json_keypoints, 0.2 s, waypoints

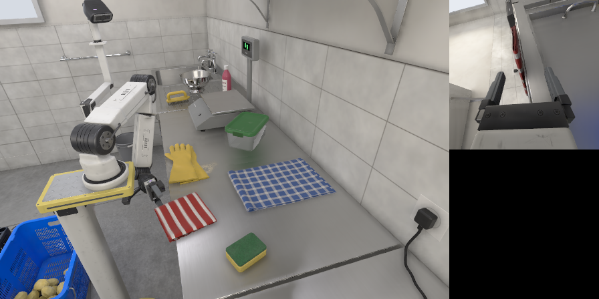R 259 -32 899, 35 -93 -9, 2 10 -99, 68. Camera 321 -734 1501, 21 83 -52, 96 -27 -4
{"arm": {"points": [216.9, 80.2, 910.0, 258.3, -36.1, 943.1, 260.3, -27.0, 855.6]}}

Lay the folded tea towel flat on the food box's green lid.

{"arm": {"points": [217.6, 70.7, 911.3, 258.8, -45.7, 944.1, 260.8, -36.4, 856.6]}}
